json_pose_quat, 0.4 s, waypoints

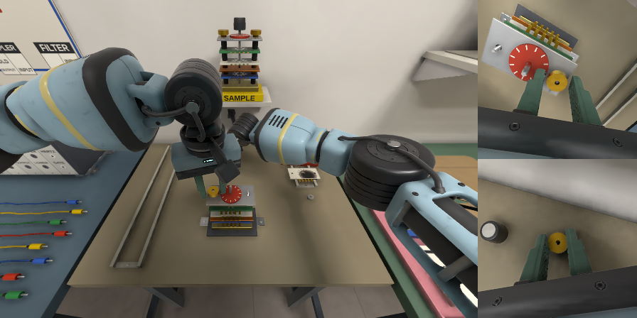R 734 51 20, 55 32 -77, 51 -86 1, 22. L 442 56 145, 0 0 -100, -28 96 0, 31. Base. Head 0 43. Camera 217 0 443, 73 0 -68, 0 -100 0
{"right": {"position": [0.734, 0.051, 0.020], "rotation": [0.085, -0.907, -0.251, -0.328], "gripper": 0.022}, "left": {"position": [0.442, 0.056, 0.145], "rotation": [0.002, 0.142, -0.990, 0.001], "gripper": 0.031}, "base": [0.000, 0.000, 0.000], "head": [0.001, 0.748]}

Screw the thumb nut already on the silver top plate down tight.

{"right": {"rotation": [0.084, -0.907, -0.251, -0.327], "gripper": 0.000}, "left": {"position": [0.443, 0.056, 0.145], "rotation": [0.005, 0.536, -0.844, 0.000]}, "head": [0.001, 0.747]}
